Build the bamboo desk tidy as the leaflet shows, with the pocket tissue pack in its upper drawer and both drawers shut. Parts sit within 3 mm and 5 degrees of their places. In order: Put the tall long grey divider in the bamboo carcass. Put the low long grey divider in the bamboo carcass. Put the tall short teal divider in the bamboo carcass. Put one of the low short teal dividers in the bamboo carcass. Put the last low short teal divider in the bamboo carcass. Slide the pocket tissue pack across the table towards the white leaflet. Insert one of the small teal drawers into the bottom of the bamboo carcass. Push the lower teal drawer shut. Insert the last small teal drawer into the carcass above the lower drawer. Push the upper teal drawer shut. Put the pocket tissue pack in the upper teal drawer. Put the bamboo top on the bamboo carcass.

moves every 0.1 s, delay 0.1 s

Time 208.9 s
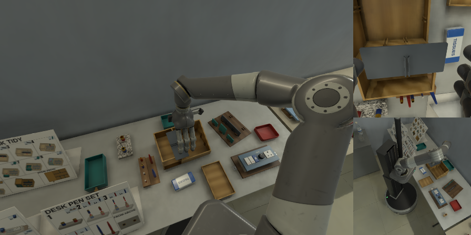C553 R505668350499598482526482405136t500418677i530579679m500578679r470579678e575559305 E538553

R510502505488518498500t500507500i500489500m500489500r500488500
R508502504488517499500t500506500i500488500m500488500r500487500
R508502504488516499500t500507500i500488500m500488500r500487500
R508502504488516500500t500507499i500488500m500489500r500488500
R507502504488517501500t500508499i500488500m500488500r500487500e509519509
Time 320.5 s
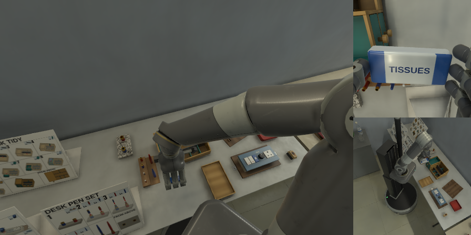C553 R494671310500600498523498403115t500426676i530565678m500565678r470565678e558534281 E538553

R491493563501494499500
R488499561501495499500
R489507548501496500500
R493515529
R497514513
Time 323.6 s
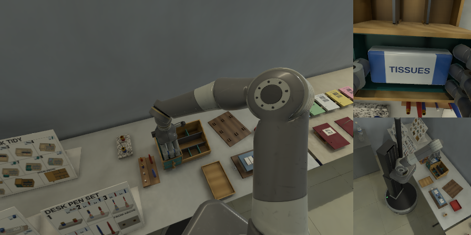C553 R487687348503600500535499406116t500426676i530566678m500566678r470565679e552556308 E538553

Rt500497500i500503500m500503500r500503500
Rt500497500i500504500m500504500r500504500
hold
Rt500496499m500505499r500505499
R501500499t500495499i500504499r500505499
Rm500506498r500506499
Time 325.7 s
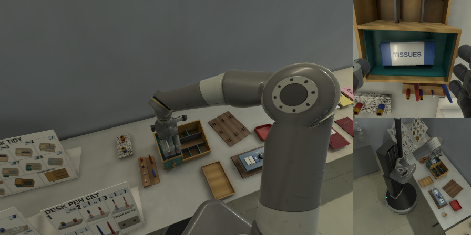C553 R488673347503600500534499406123t500426676i530572678m500572678r470572678e554549301 E538553

R543499476500525501500
R551500472500534501500
R554500470499540501500
R554500470499543501500
R554501470499545500500
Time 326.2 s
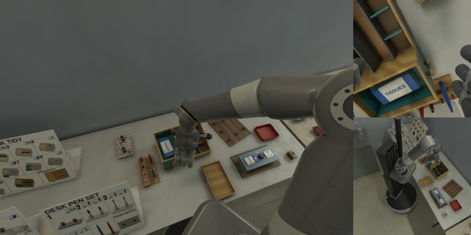C553 R510673335501600499482499402131t500421676i530576678m500576678r470576678e563538286 E538553

R554501469499545500500
R553500470500543501500
R552503470500539500500
R551508471499534500500
R540514478499524500500
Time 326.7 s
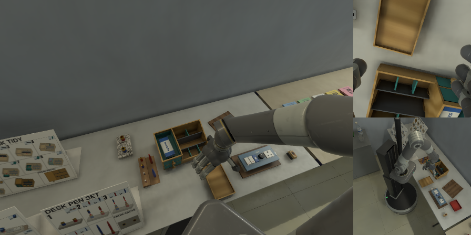C553 R543675317499600500412499453131t500421676i530576678m500576678r470576678e565527263 E538553

R524518487500513500500
R510516494500505499500
R503507498
hold
hold
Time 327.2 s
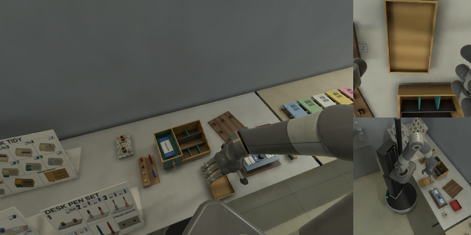C553 R552681311498600500405498470131t500421676i530576678m500576678r470576678e568527262 E538553

hold
R500510500
R501521498
R502534497500499500500
R501543497
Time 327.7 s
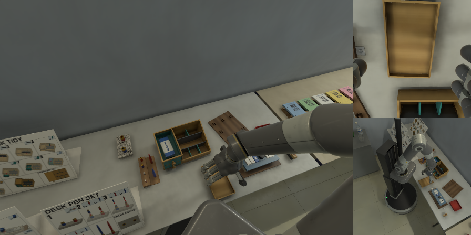C553 R553687311499600500405499469132t500421676i530576678m500576678r470576678e569529267 E538553

R500545498500499500500
R501542499e486526547
R501533499e482521537
R500522499
R500511500
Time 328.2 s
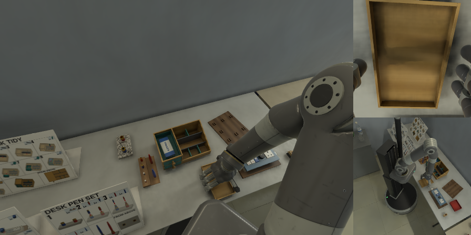C553 R553709310498600499405498468132t500421676i530576678m500576678r470576678e566543292 E538553

hold
hold
Rt500504500i500497500m500498500r500498500
Rt500512500i500488500m500490500r500490500
R500501500t500513500i500487500m500489500r500489500
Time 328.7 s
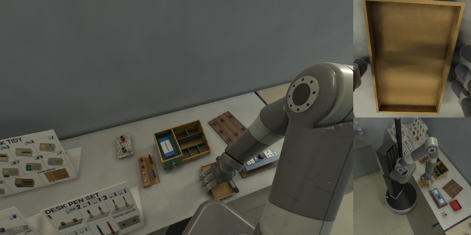C553 R553711310499600500405498468128t500423676i530574678m500575678r470575678e562544295 E538553

Ri500489500m500489500r500489500
Rt500501500m500496500r500496500
Rt500492500i500499500m500496500r500496500
Rt500499501i500497501m500499500r500499500
Rt500506501i500495500m500496500r500496500
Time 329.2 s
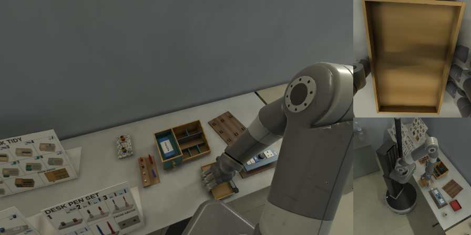C553 R553711310499600500405499468111t500429676i530564678m500564678r470564678e561545296 E538553

Rt500514502i500492501m500494501r500494501
Rt500512501
Rt500515500i500489500m500490500r500491500
hold
Ri500489500
Rm500492500
hold
R500499500t500513501i500492500m500494500r500494500
R500489500t500512501m500495500r500495500
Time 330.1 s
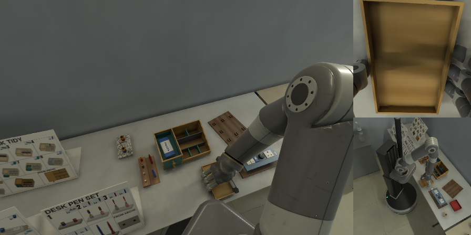C553 R553711310498600500405498468107t500430676i530560678m500560678r470560678e561545296 E538553

R499477500t500511501i500493500
R498462502t500510501m500495500r500495500e522476459
R495451504e510470448
R488448507500499500500m500496500r500496500e495471449
R480452511t500509501i500494500e487478458
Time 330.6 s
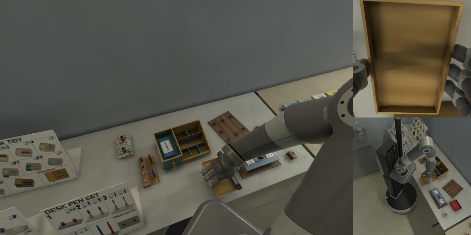C553 R552696311499600500405499468107t500430676i530560678m500561678r470561678e568534279 E538553

R472463517499499501500e487488476
R465476523
R458486528
R451492532
R447494534500499500500
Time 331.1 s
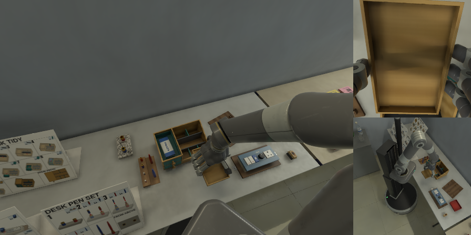C553 R536678321499600500406499467108t500430676i530561678m500561678r470561678e561529269 E538553

R446495534
R447495533
R448495533
R457496528
R468497520501499501500
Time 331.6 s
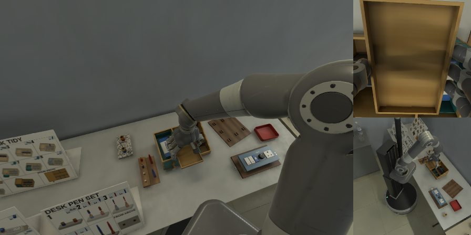C553 R507675339500600499406499466108t500430676i530561678m500561678r470561678e552537286 E538553

R482497511
hold
hold
hold
hold
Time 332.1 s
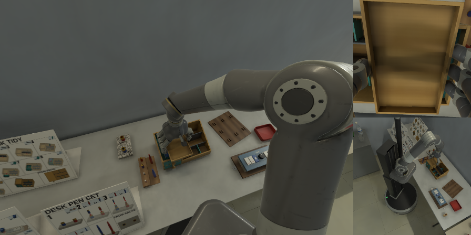C553 R497675345499600499406499465108t500430676i530561678m500561678r470561678e549540291 E538553

R490500503
R479500506
R473503508
R473508508
R483511505
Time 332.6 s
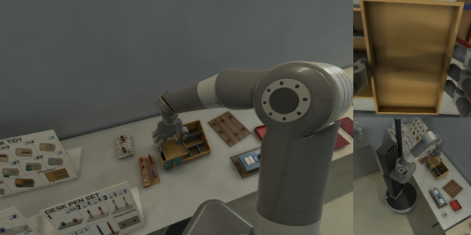C553 R491675347499600500406499465108t500430676i530561678m500561678r470561678e545543294 E538553

R494513501
R500511500
R501509499
R500505500
hold
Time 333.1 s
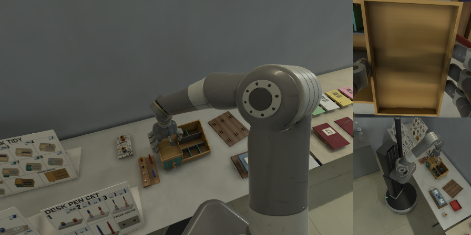C553 R485681348499600500406499465108t500430676i530561678m500561678r470561678e542547299 E538553

hold
R500502500
R500502499
hold
R501502499
hold
R500500500
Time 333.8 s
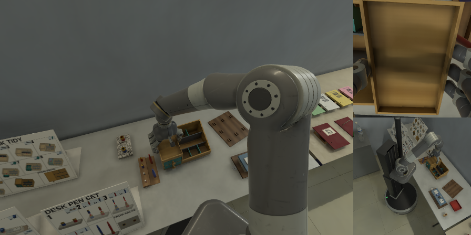C553 R485682348499600500406499466108t500430676i530560678m500561678r470561678e542547299 E538553

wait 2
R500500500500500500500t500507501i500496500m500497500r500497500
Rt500502500i500499500m500499500r500499500
Rt500499500i500501500m500501500r500501500
Rt500498500i500502500m500502500r500502500
Rt500497500i500503500m500504500r500504500
Rt500496500i500504500m500505500r500505500
Rt500492500i500512500m500512500r500511500
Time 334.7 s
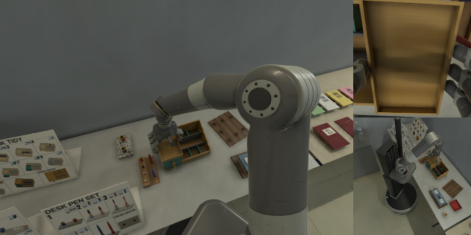C553 R485682348499600500406499466112t500427676i530562678m500563678r470563678e542547299 E538553

Rt500496500m500510500r500510500
hold
Rt500501500
Rt500501500
hold
hold
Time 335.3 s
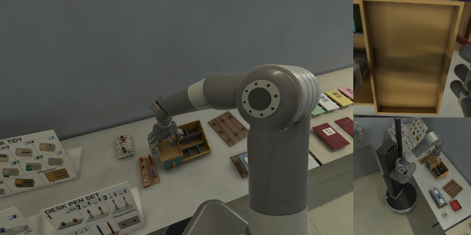C553 R485682348499600500406499465128t500423676i530574678m500574678r470574678e542547299 E538553

hold
R500498500
R500492500
R500483500
R500471500
R500462500
R500465500
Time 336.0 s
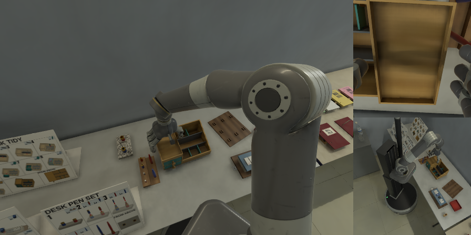C553 R485677348499600500406499465128t500423676i530574678m500574678r470574678e543544296 E538553

R500475500
R501488500
R500497500
hold
hold
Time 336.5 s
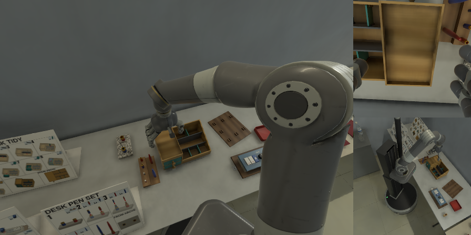C553 R485663348499600500406499465128t500423676i530574678m500574678r470574678e545539290 E538553

hold
hold
hold
hold
hold
